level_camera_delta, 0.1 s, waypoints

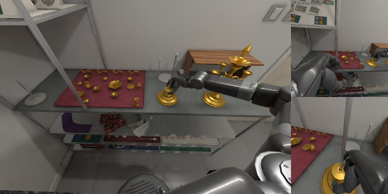R 153 482 537, -55 84 0, 0 0 100, 43, tips 15 7 119, 15 86 119, 6 44 74, -10 40 65, -21 39 59. L -396 200 108, 64 71 29, 21 20 -96, 40, tips 15 -20 124, 21 -74 125, 4 -74 125, -12 -75 122, -27 -77 109. Base. Head -18 45. Camera 565, 0 72 69, 100 -1 0

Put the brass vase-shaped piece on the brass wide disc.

R502498500500500501501t499500501i500500500m500500500r500500500l500500500 L499500500500500500501t500500500i500500500m500501500r500500500l500499500 B500500500
